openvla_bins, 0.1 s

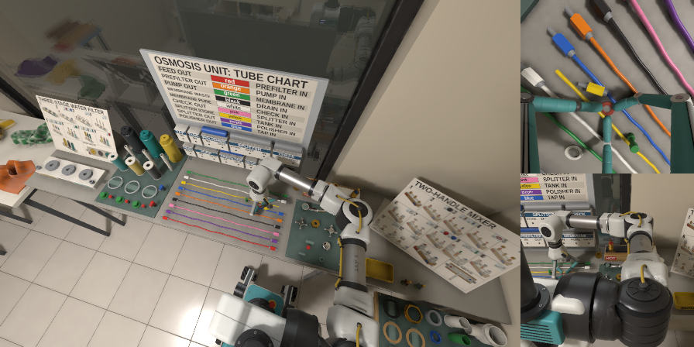R -4 167 1063, 0 51 86, -100 6 -3, 18, tips 0 -15 165, 14 9 166, -13 7 166. Base. Camera 972, 0 -51 -86

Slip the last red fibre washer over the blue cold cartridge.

128 127 126 128 128 128 5 128 128 128 128 128 128 128 128 128 128 128 128
